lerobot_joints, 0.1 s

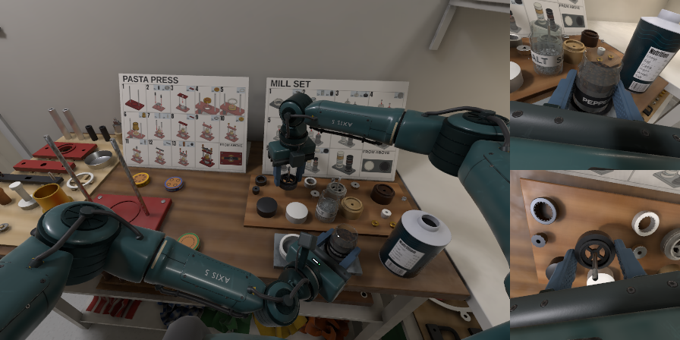R joints 84 39 -91 78 -94 84 -142, 546 -234 64, 0 0 -100, 2 -100 0, 55. L joints 72 -10 -122 95 -31 -50 -64, 330 -275 55, 42 -89 -18, -90 -43 1, 51. Torso joints 336. Base. Camera 112 -22 494, 74 -20 -64, -26 -97 0
{"right_j1.pos": 84.1, "right_j2.pos": 38.7, "right_j3.pos": -91.3, "right_j4.pos": 77.8, "right_j5.pos": -93.7, "right_j6.pos": 84.4, "right_j7.pos": -142.0, "right_grip.pos": 50, "left_j1.pos": 72.5, "left_j2.pos": -9.7, "left_j3.pos": -122.0, "left_j4.pos": 94.8, "left_j5.pos": -30.5, "left_j6.pos": -49.7, "left_j7.pos": -64.3, "left_grip.pos": 46, "t1.pos": 335.8, "forward.pos": 0.0, "left.pos": 0.0, "turn_left.pos": 0.0}

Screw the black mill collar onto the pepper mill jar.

{"right_j1.pos": 87.2, "right_j2.pos": 46.0, "right_j3.pos": -90.0, "right_j4.pos": 90.8, "right_j5.pos": -92.1, "right_j6.pos": 88.2, "right_j7.pos": -142.1, "right_grip.pos": 41, "left_j1.pos": 72.5, "left_j2.pos": -9.7, "left_j3.pos": -122.0, "left_j4.pos": 94.8, "left_j5.pos": -30.5, "left_j6.pos": -49.7, "left_j7.pos": -64.3, "left_grip.pos": 37, "t1.pos": 335.7, "forward.pos": 0.0, "left.pos": 0.0, "turn_left.pos": 0.0}
